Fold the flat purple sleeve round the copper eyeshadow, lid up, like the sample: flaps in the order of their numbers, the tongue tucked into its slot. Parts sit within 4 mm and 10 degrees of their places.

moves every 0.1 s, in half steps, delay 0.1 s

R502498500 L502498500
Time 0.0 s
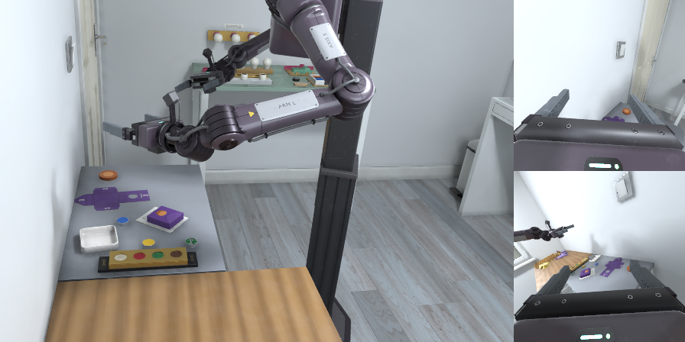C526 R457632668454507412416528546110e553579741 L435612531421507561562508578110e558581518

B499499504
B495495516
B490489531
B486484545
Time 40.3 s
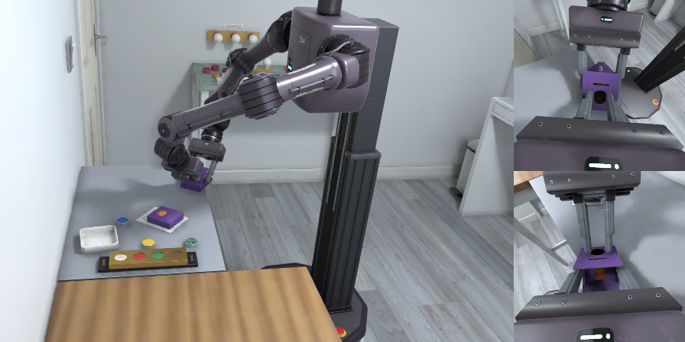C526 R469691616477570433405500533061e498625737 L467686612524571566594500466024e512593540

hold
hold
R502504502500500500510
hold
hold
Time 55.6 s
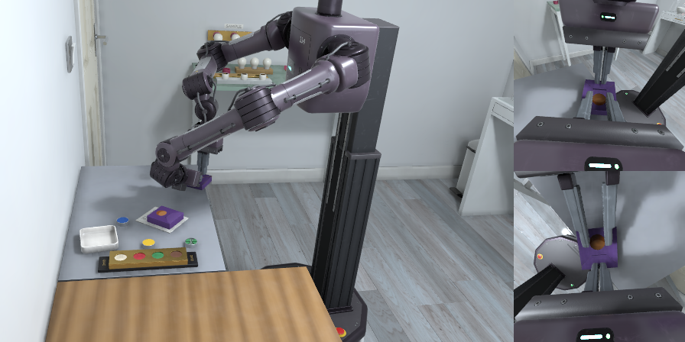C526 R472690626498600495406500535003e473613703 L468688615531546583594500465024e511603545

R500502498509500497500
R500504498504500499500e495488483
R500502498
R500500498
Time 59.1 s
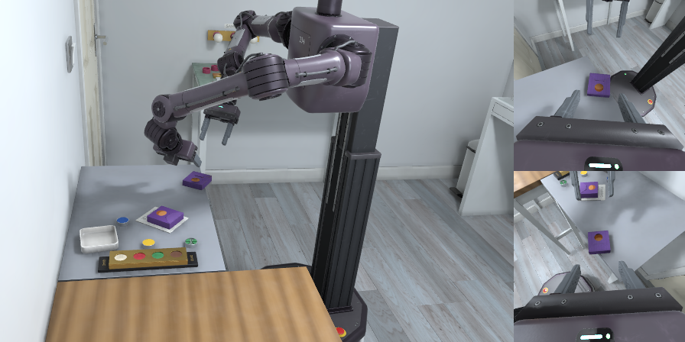C526 R479669643477577440406500535070e502592757 L463668602525568569594500465070e514580536

done
